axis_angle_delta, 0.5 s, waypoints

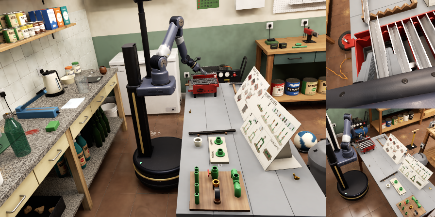R 431 260 157, 76 2 -65, 3 -100 2, 24. Base. Camera 405 -1937 914, -16 88 -44, 99 13 -10

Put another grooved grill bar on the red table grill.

position: -0.2 -0.1 -3.0; rotation: -0.05 0.37 -0.93 0.3; gripper: 0.0
base: 0.0 0.0 0.0
